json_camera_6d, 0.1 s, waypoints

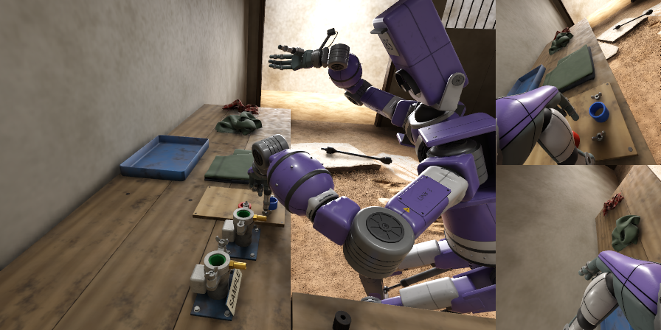R 105 -411 1033, -98 -11 -18, -18 -4 98, 96, tips 15 -12 123, 21 106 124, 4 106 125, -13 107 122. L 44 100 830, -3 90 43, 17 43 -89, 40, tips 15 -9 124, 15 -84 125, 6 -44 74, -10 -40 66. Base. Camera 520, 3 -90 -43
{"right": {"position": [0.105, -0.411, 1.033], "rotation": [0.114, -0.993, -0.020, -0.180, -0.040, 0.983], "gripper": 0.096, "thumb": [0.015, -0.012, 0.123], "index": [0.021, 0.106, 0.124], "middle": [0.004, 0.106, 0.125], "ring": [-0.013, 0.107, 0.122]}, "left": {"position": [0.044, 0.100, 0.830], "rotation": [0.984, -0.050, 0.168, 0.173, 0.425, -0.888], "gripper": 0.040, "thumb": [0.015, -0.009, 0.124], "index": [0.015, -0.084, 0.125], "middle": [0.006, -0.044, 0.074], "ring": [-0.010, -0.040, 0.066]}, "base": [0.000, 0.000, 0.000]}

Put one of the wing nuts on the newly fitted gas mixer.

{"right": {"position": [0.105, -0.411, 1.032], "rotation": [0.114, -0.993, -0.020, -0.180, -0.040, 0.983], "gripper": 0.096, "thumb": [0.015, -0.012, 0.123], "index": [0.021, 0.106, 0.124], "middle": [0.004, 0.106, 0.125], "ring": [-0.013, 0.107, 0.122]}, "left": {"position": [0.047, 0.109, 0.840], "rotation": [0.990, -0.034, 0.137, 0.138, 0.428, -0.893], "gripper": 0.040, "thumb": [0.015, -0.010, 0.124], "index": [0.015, -0.084, 0.125], "middle": [0.006, -0.044, 0.074], "ring": [-0.010, -0.040, 0.066]}, "base": [0.000, -0.001, 0.000]}
